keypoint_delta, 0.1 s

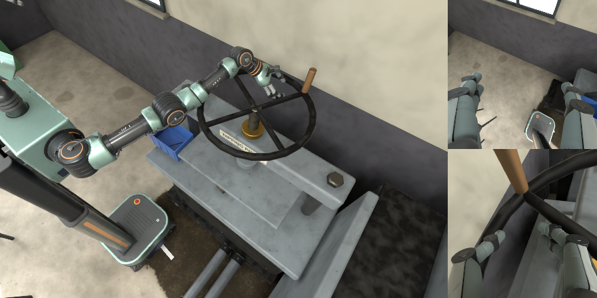R 237 725 744, 75 66 4, -21 29 -94, 54, tips 0 -37 145, 12 33 148, -12 36 147. L -875 506 1003, 12 78 62, 97 4 -24, 126, tips 0 75 145, 12 -74 147, -12 -74 147. Camera 1247, 0 85 52, 100 0 0

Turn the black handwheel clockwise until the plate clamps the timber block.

R523497458497502507498502498t500500500i500502500m500500500 L496500497500499501500499501
